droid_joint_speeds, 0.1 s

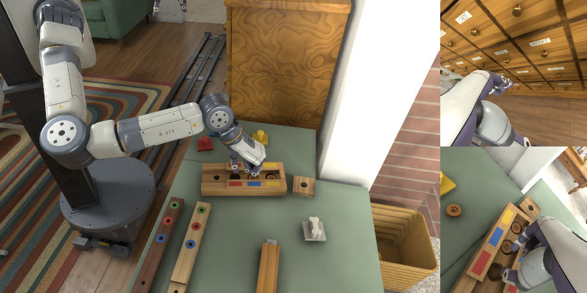R joints -23 66 29 95 60 -68 18, 425 -614 58, -14 6 -99, 91 -40 -15, 17, tips 15 24 124, 15 69 125, 6 44 74, -10 40 66, -21 39 60. L joints 100 39 -82 132 68 -97 90, 442 91 255, 0 0 -100, -100 0 0, 96, tips 15 12 123, 21 -106 124, 4 -106 125, -13 -107 122, -28 -104 102. Torso joints 627. Camera 146 -1126 693, 27 68 -68, 92 -39 -2

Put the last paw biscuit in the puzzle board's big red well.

[0.00, 0.00, 0.00, 0.00, 0.00, 0.00, 0.00, 0.82, 0.000, 0.000, 0.000, 0.000, 0.000, 0.000, 0.000, 0.000, 0.000, 0.000, 0.000, 0.000, 0.000, 0.000, 0.000, 0.00, 0.00, 0.00, 0.00, 0.00, 0.00, 0.00, 0.00, 0.000, 0.000, 0.000, 0.000, 0.000, 0.000, 0.000, 0.000, 0.000, 0.000, 0.000, 0.000, 0.000, 0.000, 0.000, 0.000]
